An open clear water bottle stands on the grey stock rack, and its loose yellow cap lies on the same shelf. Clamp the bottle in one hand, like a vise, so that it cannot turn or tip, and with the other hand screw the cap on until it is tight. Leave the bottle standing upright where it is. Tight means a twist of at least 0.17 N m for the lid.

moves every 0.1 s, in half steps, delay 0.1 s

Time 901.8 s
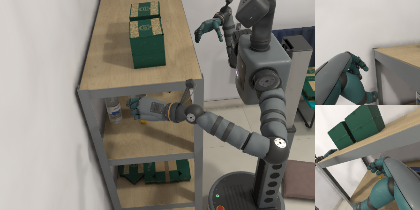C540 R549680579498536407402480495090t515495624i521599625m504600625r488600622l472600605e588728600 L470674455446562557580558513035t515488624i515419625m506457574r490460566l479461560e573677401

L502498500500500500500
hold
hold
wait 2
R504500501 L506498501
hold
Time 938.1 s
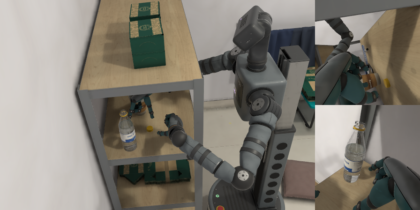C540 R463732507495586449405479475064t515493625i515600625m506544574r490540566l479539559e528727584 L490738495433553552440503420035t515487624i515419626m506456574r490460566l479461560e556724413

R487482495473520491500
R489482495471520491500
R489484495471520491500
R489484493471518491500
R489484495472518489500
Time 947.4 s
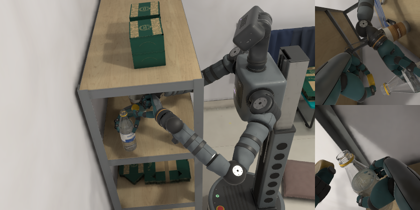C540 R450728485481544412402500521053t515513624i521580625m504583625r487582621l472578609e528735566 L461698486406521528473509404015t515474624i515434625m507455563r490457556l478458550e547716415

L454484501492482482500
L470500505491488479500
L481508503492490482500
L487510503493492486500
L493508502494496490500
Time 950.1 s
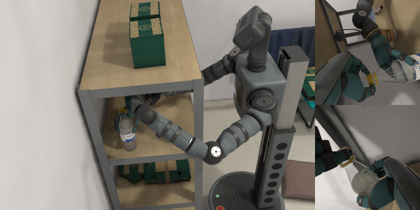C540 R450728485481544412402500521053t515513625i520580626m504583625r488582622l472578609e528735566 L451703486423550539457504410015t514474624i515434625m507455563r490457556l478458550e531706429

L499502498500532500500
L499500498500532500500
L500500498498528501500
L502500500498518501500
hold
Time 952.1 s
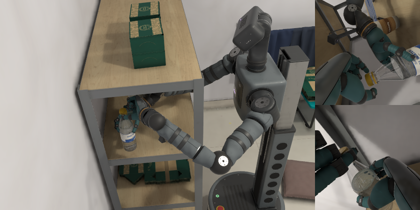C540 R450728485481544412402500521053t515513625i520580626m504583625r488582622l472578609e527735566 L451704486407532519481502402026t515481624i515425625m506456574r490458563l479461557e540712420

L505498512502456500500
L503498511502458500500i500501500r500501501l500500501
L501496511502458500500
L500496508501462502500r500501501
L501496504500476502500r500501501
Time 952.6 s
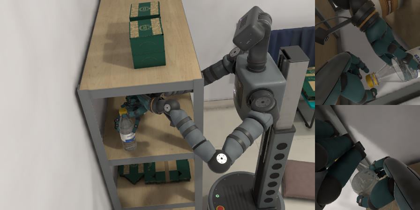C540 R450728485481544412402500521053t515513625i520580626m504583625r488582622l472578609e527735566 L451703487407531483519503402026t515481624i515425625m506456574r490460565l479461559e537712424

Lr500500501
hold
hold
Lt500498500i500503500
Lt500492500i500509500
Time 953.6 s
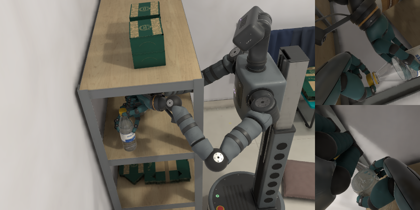C540 R450728485481544412402500521053t515513625i520580626m504583625r488582622l472578609e527735566 L451703487407531479523503403015t515475624i515433626m506456573r490460565l479461559e536713425

Lt502482494i503517494m500500497r500500497l501500497
L503500503500502500500t502479494i503519494m500500497r500500497l501500497
L504500501500512500500m500500497
Rt501525495m500491498r500497500 L505502497500526500500i502519494m500500497r500500497l500500498
L503502495500536498500m500500497l500500498
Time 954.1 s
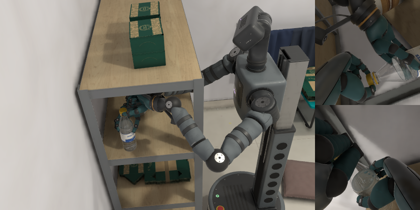C540 R450728486481544412402500521053t515513625i520580626m504583625r488582622l472578609e528735566 L451703487406531488513503401014t515474624i516434625m506456568r490460560l479461555e538712422

L502502492500540498500t502481495m500500497r500499497l500500498e515492483
R502500500 L500500492500542500500e504512499
L501500494500544500500m500500497r500499498l500499498e495524513
L501500494500548500500
L500500494500550500500
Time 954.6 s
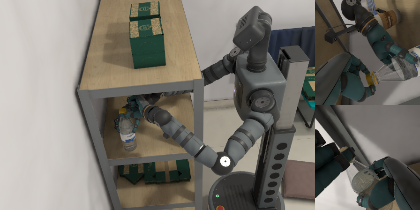C540 R450728485481544412402500521053t516513624i520580626m504583625r488582622l472578609e528735566 L451703486409531526473504404014t515473624i515433625m506456563r490459557l479460552e539713422

L498500493500550502500m500499499r500499499l500499499
L497500495500552502500
L499500498500546500500
L499498498498538500500
L502498499498524501500
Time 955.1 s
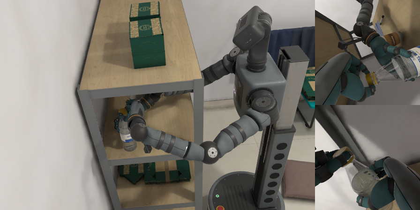C540 R450728485481544412402500521053t516513624i520580626m504583625r488582622l472578609e528735566 L451703485429531563434504425014t515473624i515433625m506455562r490458556l478459551e528707434

L504498501500510500500
hold
hold
hold
hold
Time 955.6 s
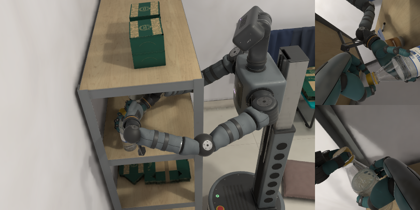C540 R450728485481544412402500521053t516513624i520580626m504583625r488582622l472578609e528735566 L451703485432531567431504428014t515473624i515433625m506455562r490458556l478459551e527705437

hold
L506500501
hold
hold
hold
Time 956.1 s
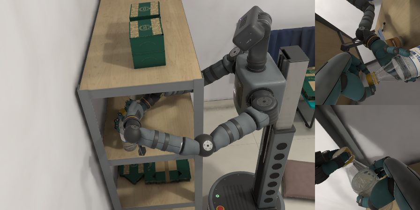C540 R450728485481544412402500521053t516513624i520580626m504583625r488582622l472578609e528735566 L451703485432531566431504428014t515473624i515433625m506455562r490458556l478459551e527706436

L505500503500496502500t501490498i501510498
L505500505498488501500t501500500i500501500
L507500506498474500500t500501500i500499500
L509500506500464498500t500501500i500499500
L508500508500458500500t500501500i500498500e540526455
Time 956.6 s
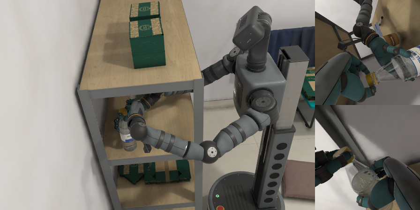C540 R450728485481544412402500521053t516513624i520580626m504583625r488582622l472578609e528735566 L451703486421532553445503416018t515476624i515431626m506455562r490458556l478459551e533712429

L506500510500452500500t500502500i500498500e540512455
L507500512500446500500t500505500i500494500m500501504r500500503l500500502
L507498512500446500500i500495500m500502507r500501504l500501503
L507496514501452502500i500497500m500501508r500503504l501502506
L505496514501456502500m500500506r500501505l500501504
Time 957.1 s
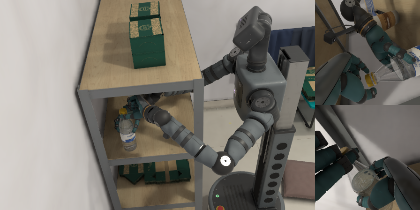C540 R450728485481544412402500521053t516513624i520580626m504583625r488582622l472578609e528735566 L452704486406531510490502401024t515480624i515425626m506457569r490459560l478460554e541710419

L503498511502458500500m500500504r500500504l500500503
L501498511502458500500m500500502r500499503l500500502
L500498508502462500500m500500502r500500502
L501496504500478502500r500500502l501500501
L502498500l501500501
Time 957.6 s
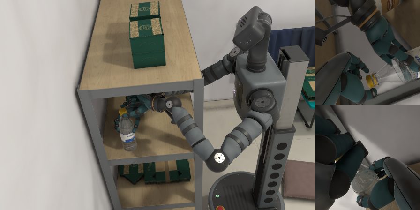C540 R450728486481544412402500521053t516513624i520580626m504583625r488582622l472578609e527735566 L452703487407531479523503403025t515481624i515425626m506457574r490460565l478460558e536713425

L502498499500500500500
L502498500
hold
hold
hold
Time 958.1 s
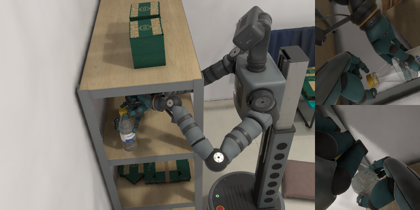C540 R450728485481544412402500521053t516513624i520580626m504583625r488582622l472578609e528735566 L452703487407531479523503403025t515481624i515425626m506457574r490460566l479461559e536713425

hold
L501500502
Rt499525495i500487498
hold
L502500500
Li500502500
Lt501494500i500507500
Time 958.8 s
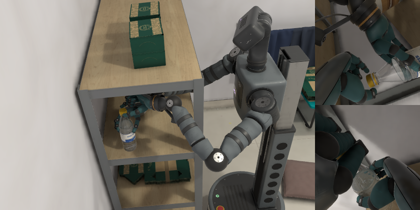C540 R450728485481544412402500521053t515513624i521579625m504583625r488582622l472578609e527735566 L451703487407531479523503403025t515481624i515425626m506457574r490460566l479460559e536713425

Lt500488500i500512500
Lt500488500i500509500
Lt500502500i500504500
Lt501492498i501511497m500500499r500500499
Lt502482494i503520493m500500497r500500497l500500497
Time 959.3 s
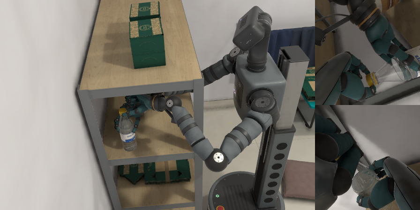C540 R450728485481544412402500521053t515513624i521579625m504583625r488582622l472578609e527735566 L451703487407531479523503403016t515476625i515433626m506457574r490460566l479461559e536713425

Lt503474492i504524491
Lm500500497r500500497
L504500501500508500500t503474492i504524491m500500497r499500497l500500498
L504500499500520500500m500500497l501499498
L503502495498532500500m500500497r500500497l501499498
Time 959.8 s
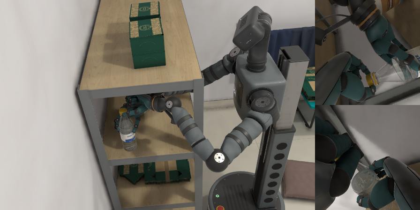C540 R450728486481544412402500521053t515513624i521579625m504583625r488582622l472578609e527735566 L451703487406531486516503401014t515474624i517434626m506457569r490460561l479460555e538712423

L504502493498538500500t502475492m500500497l500499498e518488478
L502502492500542498500m500500497r500499497l500500498e511502490
L500502492500544498500e498520508
L500502492500546500500m500499498r500499498l500499498e489526520
L500502494500548500500
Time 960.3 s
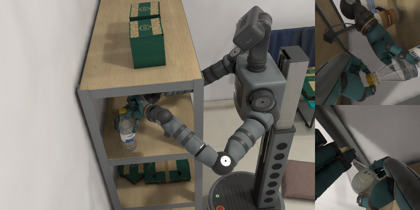C540 R450728485481544412402500521053t515513624i521579625m504583625r488582622l472578609e527735566 L451703486408531523477504403014t515474624i517434626m506456565r490459557l479459552e540713421

L498502493498550500500
L498502493498552501500t503476492m500499499r499499499
L498500493500550502500
L499500496500542500500
L502500500498532500500
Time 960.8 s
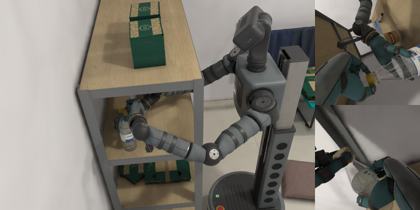C540 R450728485481544412402500521053t515513624i521579625m504583625r488582622l472578609e527735566 L451703485427530561437504423014t516473624i517434626m506455563r490458556l478458551e530709433

L503500503498516500500
L503500503498504500500
hold
hold
L504502501500496500500t501483495i501519494r500499500
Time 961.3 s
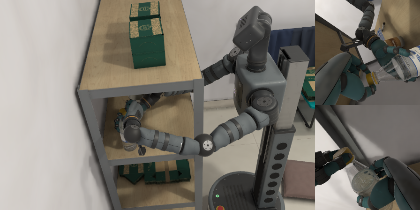C540 R450728485481544412402500521053t515513624i521579625m504583625r488582622l472578609e528735566 L451703486432531566431503428014t516473624i517434626m506455563r490458556l478458551e527706436

L505502503500488500500t500495499i500505499r500499500
L505502505498476500500t500501500i500499500r500501500
L507500506498464500500t501501500i501499500r500501500
L508500508500458500500t501502500i501499500e541526453
L508500510500452500500t501502500i501499500
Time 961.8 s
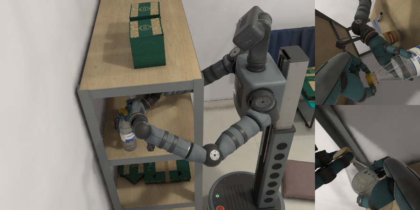C540 R450728485481544412402500521053t515513624i521579625m504583625r488582622l472578609e528735566 L451704486417532547452503412018t516476624i517431626m506455563r490458556l478458551e535713427

L505500512500446500500t500506500i500495500m500501502r500500502l500501501
L507498512500446502500i499494499m500501505r500500504l500502504
Rt501525495m500491498r500497501 L507496512501452502500i498496499m500500506r500501503l500501503
L505498512502458500500t499501500m500500506r500501506l501501505
L503498513502458500500m500500505
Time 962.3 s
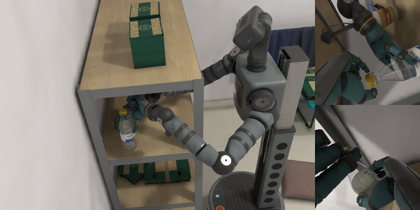C540 R450728485481544412402500521053t515513624i521579625m504583625r487582623l472578609e528735566 L452704487405531504497503400026t516481624i516425625m506456570r490459561l478460555e541710419

L501498511500458500500i499500500m500501504r500500504l501501504
L500496508502462500500m500501503r500500502l500500502
L501496504501476502500r500500502l500500502
L503498503500490502500
hold
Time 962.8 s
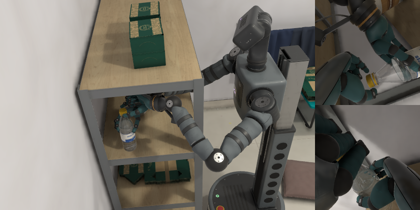C540 R450728485481544412402500521053t515513624i521579625m504582625r487582623l472578609e528735566 L451703487407531479523503403026t515481624i515425625m506457574r490459566l478461560e536713425

hold
L502500500t500498500i500502500
Lt500492500i500507500
Lt500488500i500511500
Lt500489500i500511500
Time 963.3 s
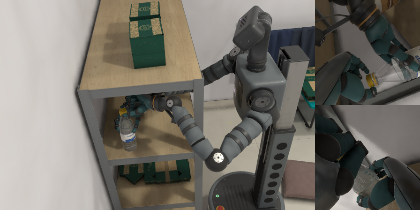C540 R450728486481544412402500521053t516513624i521579625m504582625r487582623l472578609e528735566 L451704487407531479523503403016t515475625i515431625m506457574r490459566l478461560e536713425

Lt500498499i500502499l500500499
Lt501490496i502510496m500500497r500500497l500500498
Lt502480493i503519493l501500497
Lt502478493i503520494m500500497r500500497
L503498503500502500500t502477493i503521493m500500497r500500497l501499497
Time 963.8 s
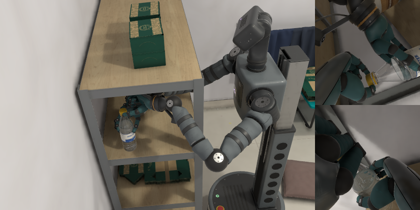C540 R450728486481544412402500521053t516513624i521579625m504583625r487582623l472578609e528735566 L451704487407531479523503403014t515474624i515433624m506457571r490459563l479461557e536713425

L504498501500512500500m500500497
L503500497500524500500t503477493m500500497r500500497l500500498
L503500495500534500500m500500497r500500497l500500498
L504500493500540498500e515490481
L502500492500542498500m500500497r500499497l500499498e508506494
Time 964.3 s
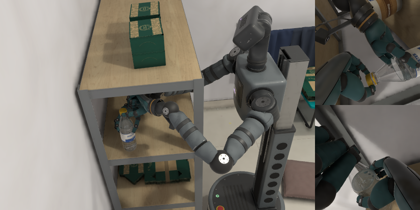C540 R450729485481544412402500521053t516513624i521579625m504583625r487582623l472578609e528735566 L452704487405531502499503400013t515473624i515433625m507457566r490460559l479460553e540710419

L500500494500544500500e495520511
L501500494500548500500
L501500494500550500500m500499498r500499499l500499499
L499500496500550502500
L497498495500552502500
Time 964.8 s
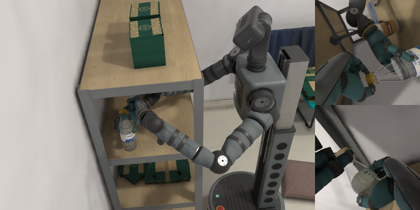C540 R450729485481544412402500521053t516513624i521579625m504583625r487582623l472578609e528735566 L451704486415531542456503410014t515473624i515433625m507456563r490458556l478458551e536713425

L499498496500548500500
L500498498500538500500
L502498500500526500500
hold
Rt500525495r501496499
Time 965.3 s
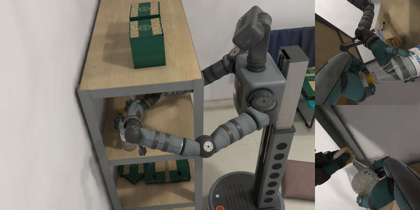C540 R450729485481544412402500521053t516513624i521579625m504582625r487582623l472578609e528735566 L451704485432531566431504427014t515473624i515433625m507456563r490458556l478458551e527706436

L505498503498500500500
hold
hold
hold
hold
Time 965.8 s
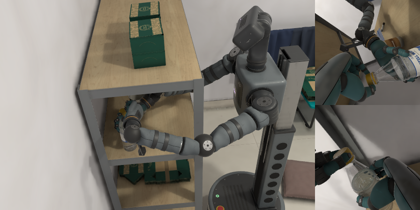C540 R450729485481544412402500521053t516513624i521579625m504582625r488581622l472578609e528735566 L451704486432531566431503427014t515473624i515433625m507456563r490458556l478458551e527706436

L505498503
hold
hold
L505498503500496502500t501488497i502512497
L507498504500490502500t500499500i500501500
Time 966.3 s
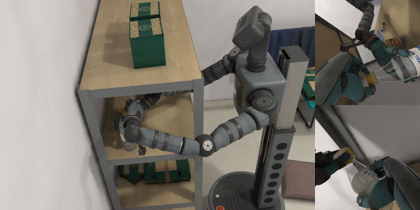C540 R450729485481544412402500521053t516513624i521579625m504582625r488581622l472578609e528735566 L451704486431531565432503427014t515473624i515433625m507456563r490458556l478458551e528706435

L507500504500476500500t500501500i500499500
L509500506500462500500t500501500i500499500
L508498508500456500500t500501500i500498500e543528453
L508500510500452500500t500502500i500498500e538510456
L505500512500446500500t500505500i500494500m500501504r500501502l500501501
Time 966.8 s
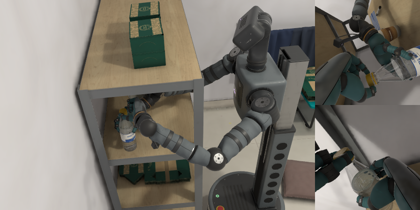C540 R450729485481544412402500521053t516513624i521579625m504582625r488581622l472578609e528735566 L451704486413532537461502408019t515476624i515430625m507456563r490458556l478458551e537713423

L507500514502446500500i500496500m500501507r500502506l500500503
L507496514502452500500m500501508l500501504
L505496512502458500500m500500506
L503498511500458500500m500500504r500500502l501502504
L501498511500460500500i500499500r500500502
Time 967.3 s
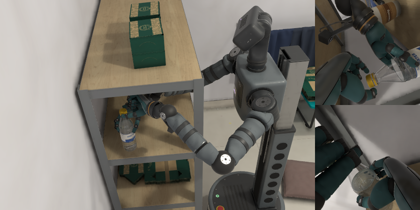C540 R450729485481544412402500521053t516513624i521579625m504582625r488581622l472578609e528735566 L452704487405532496505502400024t515481624i515426625m507457573r490460563l478460556e540710420

L500498508501462502500r500500502l501501503
L501498504501476502500m500499501r500500502
Lr500500502
Ll500500501
L502498500
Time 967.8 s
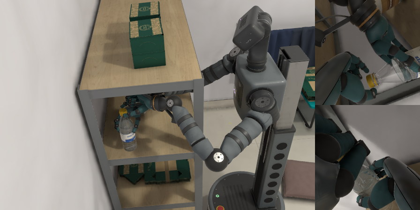C540 R450729485481544412402500521053t515513624i521579625m504582625r488581622l472578609e528735566 L452704487407531479523503403025t515481624i515425625m507456574r490460566l479461559e536713425

Lt500497500i500502500
Lt500492500i500507500
Lt500488500i500511500
Lt500490500i500511500
Lt500499499i500500499
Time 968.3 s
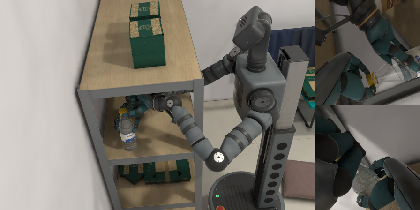C540 R450729486481544412402500521053t516513624i521579625m504582625r488581622l472578609e528735566 L452703487407531479523503403015t515474625i515432626m507456574r490460566l479461560e536712424

Lt501490497i502508497m500500498r500499498l500499498
Lt502481493i503517494m500500497r500500497l501500497
Lt503478493i503519494m500500497r500500497l501500497
L503500503500502500500t503477493i503521493m500500497r500500497l501500497
L504500501500512500500t502478493m500500497r500500497
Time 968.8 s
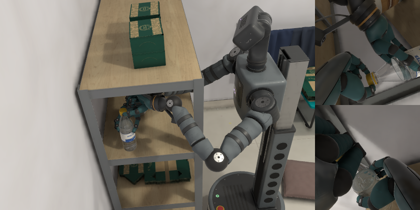C540 R450728486481544412402500521053t516513624i521579625m504582625r488581622l472578609e528735566 L452703487407531480522503403014t515473624i516433625m507456571r490460562l479461556e537712424

L505500497500524500500m500500497r500500497l500500498
L504502493499536498500m500500497r500500497l500500498
L502502492499542498500e518492480
L502500492500542500500t503477493m500500497r499499497l500499498e507514498
L501500494500544500500e495526513
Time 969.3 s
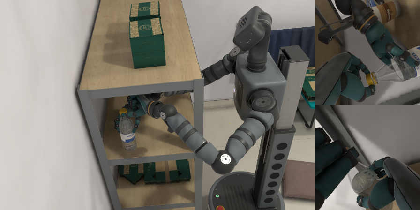C540 R450729485481544412402500521053t515513624i521579625m504582625r488581622l472578609e528735566 L452704486406531510490503400013t515473624i516433625m507456566r490460558l479460553e541711419

L501500496500548500500m500500497
L501500496500550500500t503478493m500499498r500499499l500499499
L499500496500550500500
L499500496500552502500
L499500498500546502500r500498499
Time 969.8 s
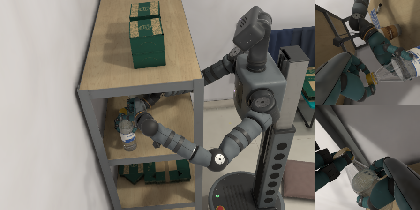C540 R450729485481544412402500521053t516513624i521579625m504582625r488581622l472578609e528735566 L451704486420531552447504415014t515473624i516433625m507455563r490458556l478459551e534712428

L499500498500538500500
L502498500498526500500
hold
hold
hold
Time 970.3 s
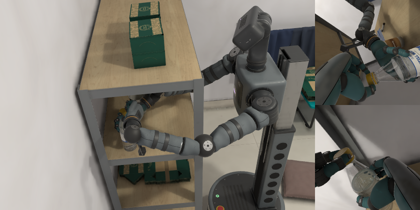C540 R450728486481544412402500521053t515513624i521579625m504582625r488581622l472578609e528735566 L451704486432531566431503428014t516473624i516433625m507455563r490457556l478459551e527706436

L504500501500500500500
hold
hold
L505500505500496500500t501488497i501511497
L505500505500488500500t500499500i500501500
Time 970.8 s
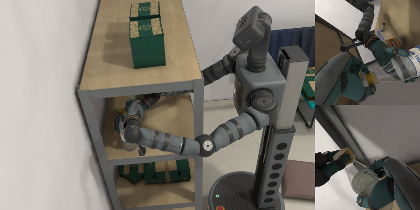C540 R450729485481544412402500521053t516513624i521579625m504582625r488581622l472578609e528735566 L451704486431531566432503427014t515473624i516433625m507455563r490457556l478459551e528706435

L507500506500476500500t500501500i500499500
L507500506500464500500t500501500i500498500e537528454
L508500508500456500500t500501500i500498500e541526453
L508500510498450500500t501502500i500498500e540514456
L507500512500446500500t501506500i500495501m500501504r500502504l500501502
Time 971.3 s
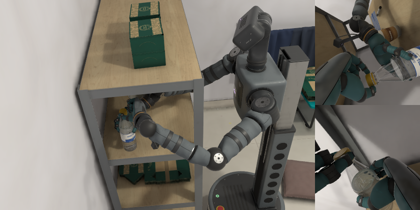C540 R450729485481544412402500521053t515513624i521579625m504582625r488581622l472578609e528735566 L451704486413532537461503408019t515476624i516430625m507455563r490457556l478459551e537713423

L507498512501448502500i499496501m500500506l501502505
L507496512501454502500t500503500m500500506r500502507
L505496512500458500500m500500506
L503498511500460500500m500501505r500501504l500500502
L501498511502462500500r500500502
